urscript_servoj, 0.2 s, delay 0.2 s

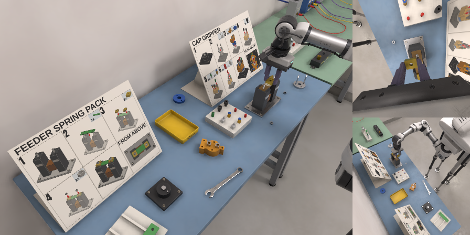R joints 85 113 -78 97 -66 97 -73, 656 -254 1045, 0 0 -100, 100 -1 0, 30. Torso joints 580. Base. Camera 305 697 1736, 48 -53 -69, -74 -67 0
servoj([1.4778, 1.9665, -1.3679, 1.6992, -1.1512, 1.7017, -1.2669])
rq_move(187)
set_torso([0.580])
set_base([0.000, 0.000, 0.0000])

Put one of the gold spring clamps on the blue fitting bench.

servoj([1.6780, 1.8755, -1.3437, 1.9493, -1.2033, 1.6564, -1.2345])
rq_move(254)
